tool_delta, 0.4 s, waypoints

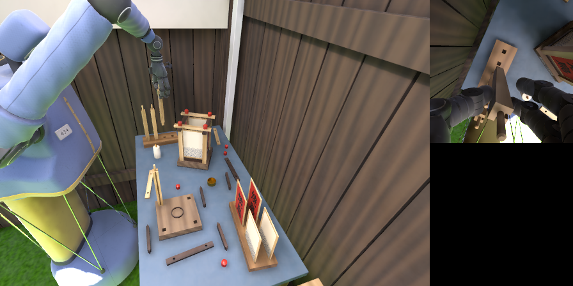R -280 511 1135, 1 100 1, 65 0 -76, 22, tips 0 -22 177, 15 29 178, -15 16 179. Base. Camera 1626, 3 60 80, 100 -5 0

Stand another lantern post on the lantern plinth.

R491543410499498500484t500507498i500499500m500490495 B500501500
